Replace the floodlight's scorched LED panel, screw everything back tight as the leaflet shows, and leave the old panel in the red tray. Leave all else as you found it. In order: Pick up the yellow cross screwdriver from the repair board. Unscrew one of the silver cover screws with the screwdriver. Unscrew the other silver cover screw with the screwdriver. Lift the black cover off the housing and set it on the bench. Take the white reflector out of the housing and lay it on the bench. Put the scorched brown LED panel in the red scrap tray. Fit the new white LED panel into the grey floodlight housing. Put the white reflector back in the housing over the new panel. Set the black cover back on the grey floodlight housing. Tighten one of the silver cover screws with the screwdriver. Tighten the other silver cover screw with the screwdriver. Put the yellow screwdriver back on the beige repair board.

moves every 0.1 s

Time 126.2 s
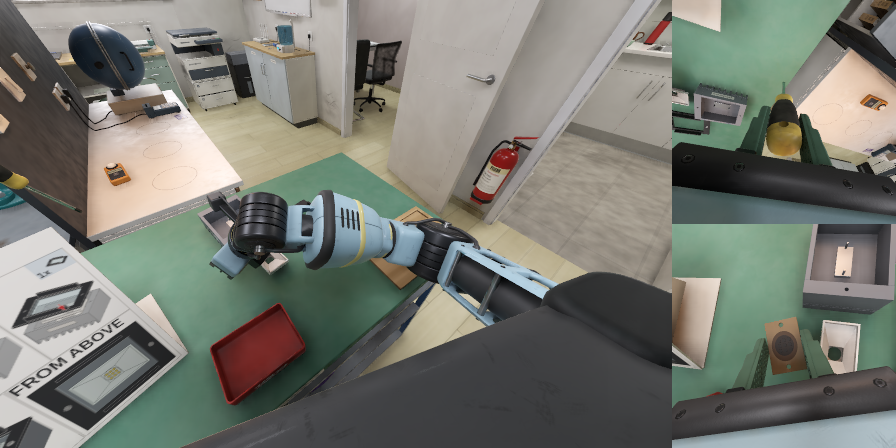C547 R442601321445579526541499591039e547582312 L359546327500594534417481552033e370518236 E482547

R524506439499485500500
R524506440499486499500
R524505441499486499500
R520504450500488500500
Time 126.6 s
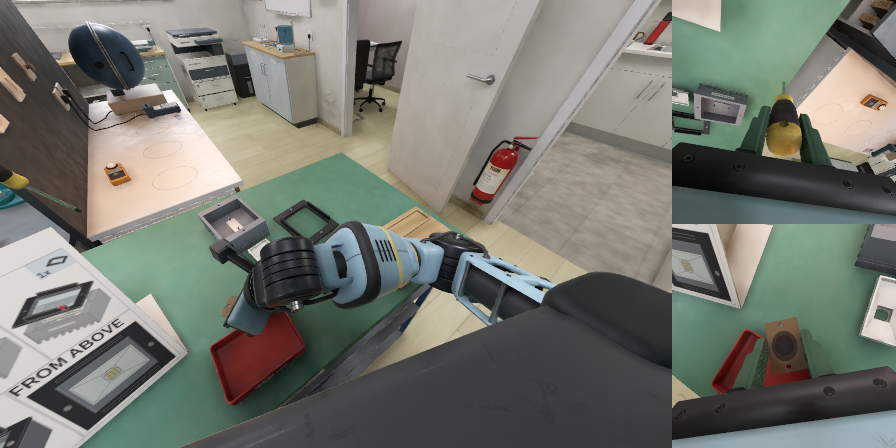C547 R453603295441580513521500598039e554588310 L359546327500594534417481552033e370518236 E482547

R515504462500490500500
R509503477499494500500
hold
hold
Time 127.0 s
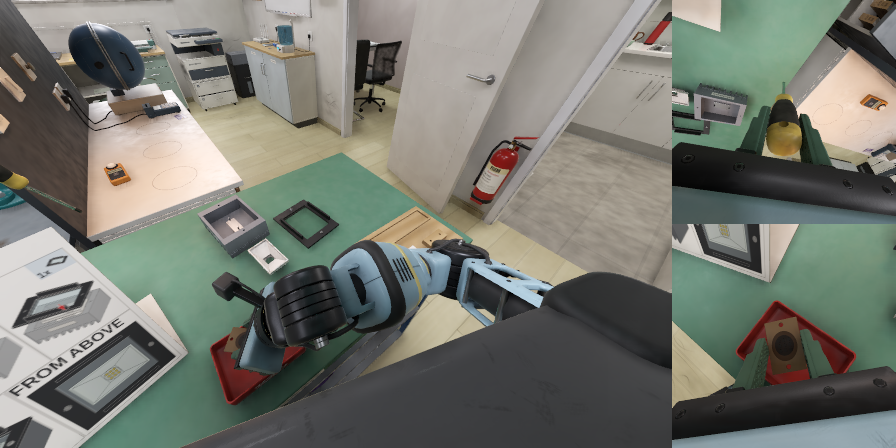C547 R458604281440579506509500600039e556590308 L359546327500594534417481552033e370518236 E482547

hold
R502513501500500499500
R505526502
R504530502
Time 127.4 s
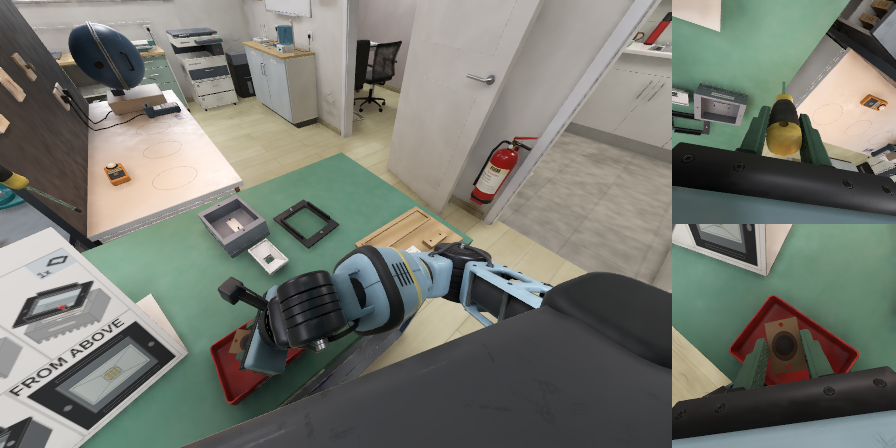C547 R459610282441580506509500600039e559593307 L359546327500594534417481552033e370518236 E482547

R502527501
R500521500
R500514500
hold
